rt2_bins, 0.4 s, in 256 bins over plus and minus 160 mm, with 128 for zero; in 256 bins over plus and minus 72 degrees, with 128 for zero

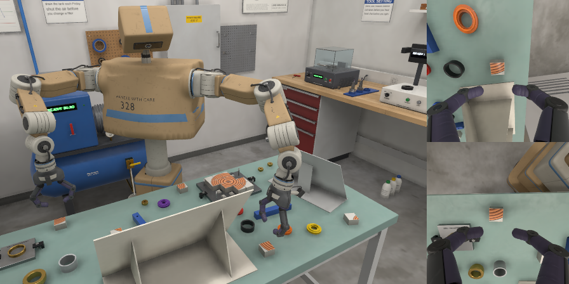R 451 -193 96, 0 0 -100, -61 79 0, 46, tips 0 -32 130, 0 31 130. L 427 546 99, 12 -17 -98, 82 57 0, 46, tips 0 31 130, 0 -31 131. Base. Camera 1182 543 728, -89 -20 -41, -22 98 -1

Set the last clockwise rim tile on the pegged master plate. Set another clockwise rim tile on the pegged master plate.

0 129 126 106 128 128 128 162 128 128 128 128 128 128 128 126 106 128 128 128 162 128 128 128 128 128 128 128 128 128
